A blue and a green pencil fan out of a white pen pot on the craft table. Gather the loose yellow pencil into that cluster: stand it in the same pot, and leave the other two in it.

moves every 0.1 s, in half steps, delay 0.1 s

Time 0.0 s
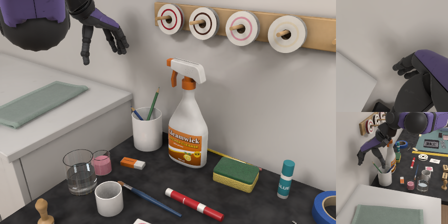C528 R454564460500600500558500582093t515490622i521603619m504605623r487605619l472601598e451522368

hold
Rm500499500
Ri498500500m500485501r500493502l500498501
Ri496500500m500461494r500464501l501481507
Ri495500500m501443477r501442485l504457503
Rm502451466r503441464l509441481
Rm502472471r504464462l509453467
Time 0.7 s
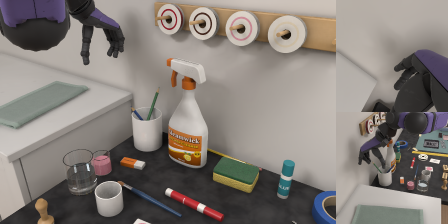C528 R454564460500600500558500582070t515490622i516603619m505547603r489546606l475556601e451522368

Rm501490485r503486473
Rm501497494r501498490l503494489
Rm500499498r500499495l502499498
R507508489r500499497l501499498
R518520472502498503500
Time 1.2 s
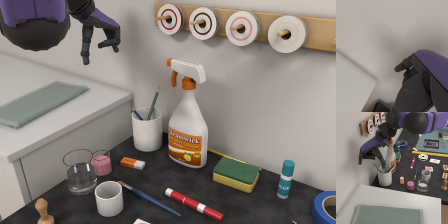C528 R455564459500600500558500582065t515490622i516603619m506536587r491532580l481532573e451522367

R533532447505498504500
R545540428505498504500l501500499
R550542413503498505500
R555542406503498505500
R554538401503500505500l501501499
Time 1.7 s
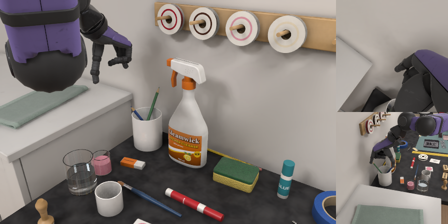C528 R465574441496600503556499583065t515490622i516603619m506536587r491532578l481532572e463533345

R555536398
R554534401500502504500
R556534400
R556532400499502503500
R559530401498502501500
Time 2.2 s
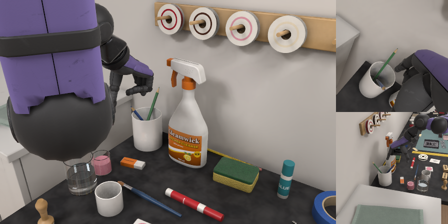C528 R479582415493600504557501582065t515490622i516603619m506536587r491532578l482532570e476536314

R565530406498504501500
R569530411496504500500
R574530422494506499500
R576530437496508498500
R578530455496508498500
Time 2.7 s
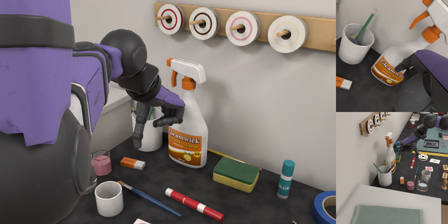C528 R496590393494600500561504579065t515490622i516603619m506536587r491532578l482532570e471530290

R578530471
R580528489498504497500
R581532506501502497500
R589538530502498499500
R587538550501494502500
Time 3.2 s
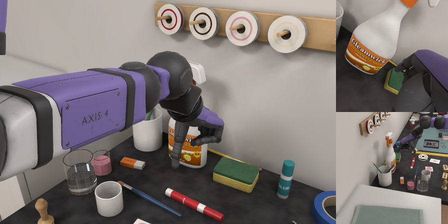C528 R516599391495600499563504578065t515490622i516603619m506536587r491532578l482532570e458532301

R574532563502492503500
R553526559502492503500
R534518547502494503500
R519510531501496502500
R508504514501498502500
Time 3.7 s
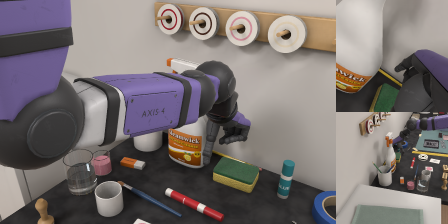C528 R529605404492600500558504581065t515490622i516603619m506536587r491532578l482532570e468536318

hold
R500500500
hold
R499504498
R500514500e499514498
R500528500e499530498
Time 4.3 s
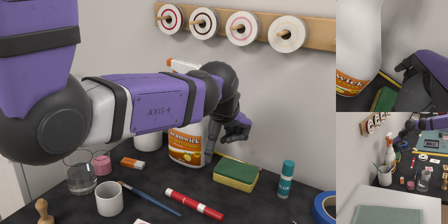C528 R530605405492600501558504582065t515490622i516603619m506536587r491532578l482532570e468537318

R500530500e499534498
R500520500e499522498
hold
hold
hold
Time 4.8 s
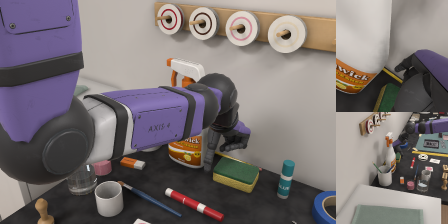C528 R530610405492600501558504582065t515490622i516603619m506536587r491532578l482532570e468541318

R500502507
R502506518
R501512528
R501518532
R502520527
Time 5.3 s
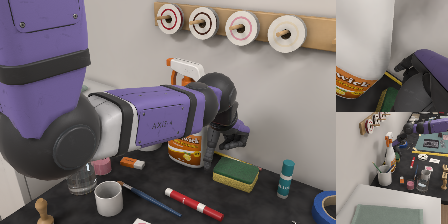C528 R530612409491600500558505582065t515490622i516603619m506536587r491532578l482532570e471542321

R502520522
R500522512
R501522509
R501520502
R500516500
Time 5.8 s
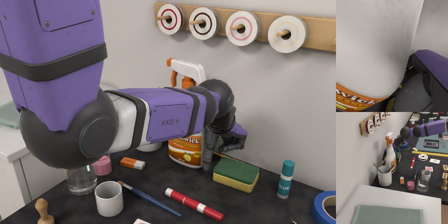C528 R530618413491600500558505582065t515490622i516603619m506536587r491532578l482532570e474542325

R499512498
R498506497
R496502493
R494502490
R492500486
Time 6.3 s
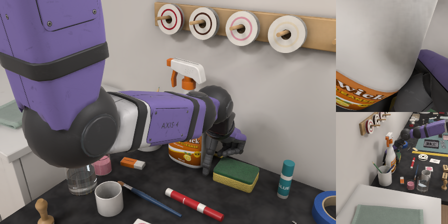C528 R529620412491600500558505582065t515490622i516603619m506536587r491532578l482532570e473542324

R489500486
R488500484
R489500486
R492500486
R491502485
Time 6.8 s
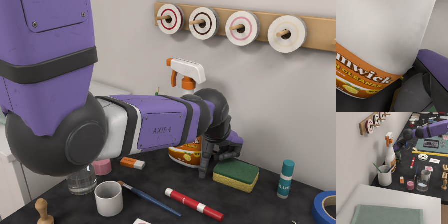C528 R527620408492600501558504582065t515490622i516603619m506536587r491532578l482532570e471542320

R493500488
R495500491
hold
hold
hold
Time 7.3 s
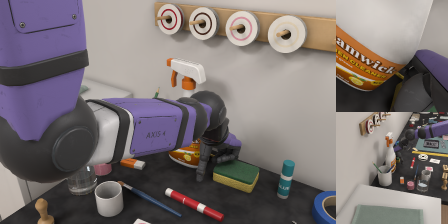C528 R526620406492600501558504582065t515490622i516604618m506536587r491532578l482532570e469541319

R496500498
R495500496
R494500494i499499500
R496498493
R496498493
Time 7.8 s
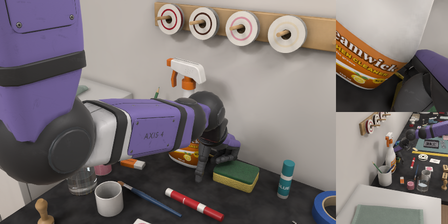C528 R525619405492600501558504582065t515490622i515603618m506536587r491532578l482532570e468541318

R497498495
R498498497i501500500
hold
hold
hold
